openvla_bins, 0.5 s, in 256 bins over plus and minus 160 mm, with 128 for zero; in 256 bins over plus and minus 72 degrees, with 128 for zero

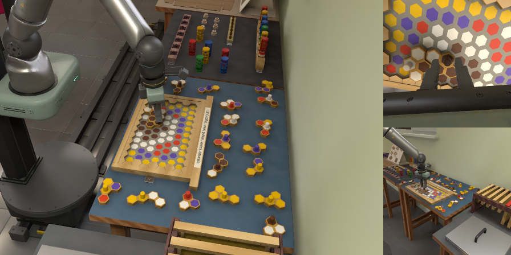R -102 -39 1128, 4 74 67, 15 66 -73, 26. Base. Camera 779, 6 -74 -67

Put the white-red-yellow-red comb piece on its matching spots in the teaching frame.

202 118 122 125 144 127 59 128 128 128
